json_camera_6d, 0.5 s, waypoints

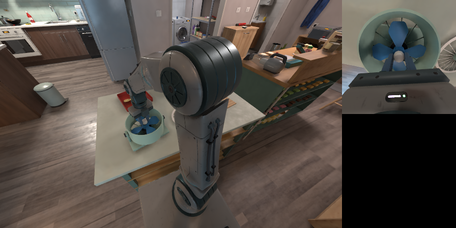R -147 38 631, 0 68 73, 72 -51 48, 31. Base. Head -22 46. Camera 599, 0 -69 -72
{"arm": {"position": [-0.147, 0.038, 0.631], "rotation": [-0.697, -0.521, 0.493, 0.717, -0.510, 0.476], "gripper": 0.031}, "base": [0.000, 0.000, 0.000], "head": [-0.388, 0.805]}

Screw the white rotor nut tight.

{"arm": {"position": [-0.147, 0.039, 0.632], "rotation": [-0.809, -0.427, 0.404, 0.588, -0.590, 0.553], "gripper": 0.044}, "base": [0.000, 0.000, 0.000], "head": [-0.379, 0.807]}
